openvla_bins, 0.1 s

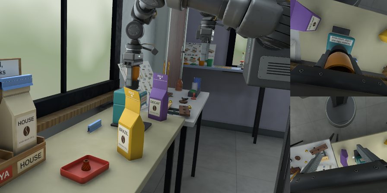R 257 -169 1143, -7 98 21, -31 18 -93, 110. L -54 -60 1095, -7 98 21, -32 18 -93, 54. Base. Camera 364, 7 -98 -21

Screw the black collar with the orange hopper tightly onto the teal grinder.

128 128 128 128 128 128 255 128 130 128 128 128 128 102 128 128 128
